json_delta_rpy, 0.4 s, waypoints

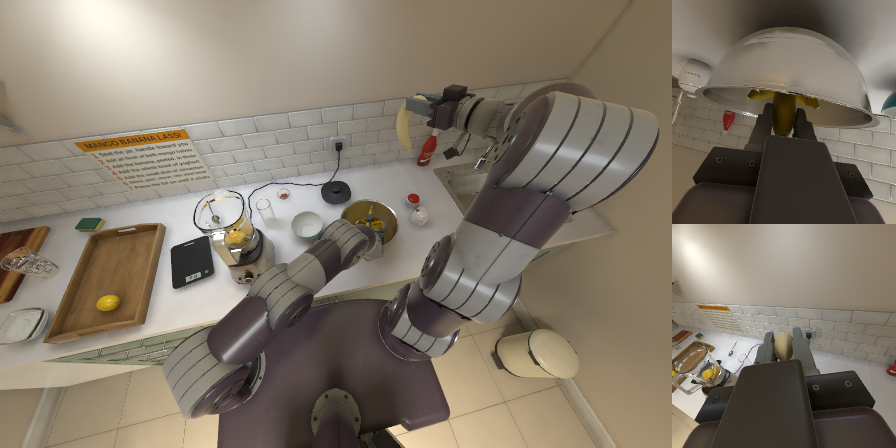R 520 -329 1555, 88 42 -21, 43 -90 -1, 25. L 471 -264 1044, 70 -27 -66, 35 94 -1, 31. Base. Head -12 56. Camera 12 -18 1853, 54 -11 -83, -21 -98 0

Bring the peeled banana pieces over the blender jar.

{"right": {"position": {"x": 0.0, "y": 0.0, "z": 0.2}, "rotation": {"roll": -0.2, "pitch": 0.1, "yaw": -0.4}, "grip": 0.25}, "left": {"position": {"x": 0.1, "y": 0.0, "z": 0.4}, "rotation": {"roll": 0.0, "pitch": -0.1, "yaw": 0.0}, "grip": 0.62}, "base": {"forward": 0.1, "left": 0.1, "turn_left": 0.0}}
